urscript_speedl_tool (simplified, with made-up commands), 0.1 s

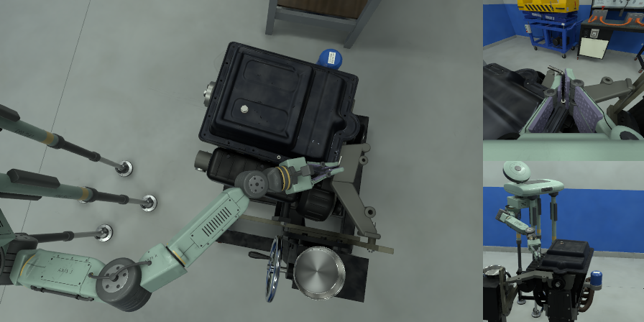R 249 873 129, 92 32 21, 22 1 -98, 4. Camera 1885, 0 99 17, 100 0 0

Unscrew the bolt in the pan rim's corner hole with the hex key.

speedl(in_tool([0.001, 0.006, 0.000, 0.49, -0.07, -0.13]), a=5)
rq_move(255)
